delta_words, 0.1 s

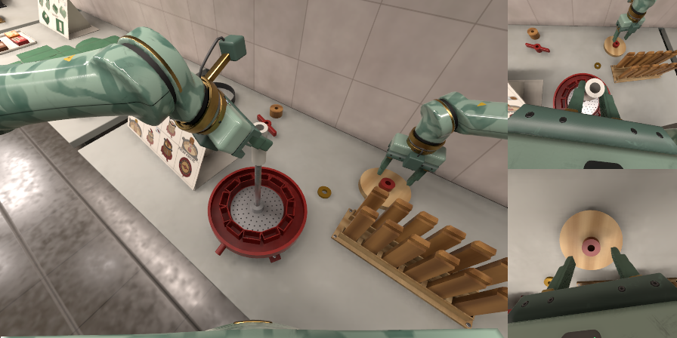R 395 507 374, 0 100 0, 88 0 -48, 67. L 9 279 288, 57 74 36, 54 0 -84, 26. Base. Head -1 52. Camera 1436, 0 79 62, 100 0 0

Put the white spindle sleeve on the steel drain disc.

R right 0 L down 4 away 1 close 10 B500500500
